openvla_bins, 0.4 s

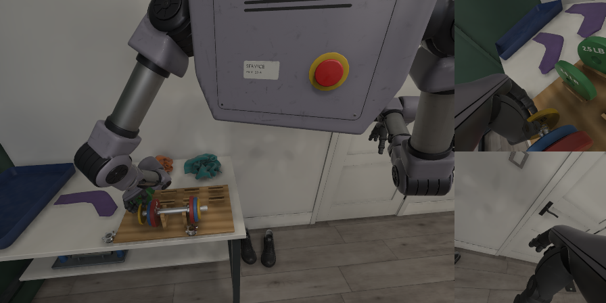R 625 -29 894, 2 86 51, 31 -49 82, 96, tips 15 -12 123, 26 105 124, 5 106 125, -16 106 122, -40 102 103. L -375 233 921, 9 86 50, 100 -9 -3, 12, tips 15 -33 124, 22 -61 126, 5 -60 125, -12 -59 122, -30 -56 109. Base. Camera 1590, -2 -86 -51

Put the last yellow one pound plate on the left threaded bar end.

128 128 128 128 128 128 255 128 128 128 128 128 128 128 128 128 128 128 128 128 128 128 127 117 121 130 138 90 47 128 128 129 128 128 128 128 128 128 128 127 128 127 124 128 128 128 128
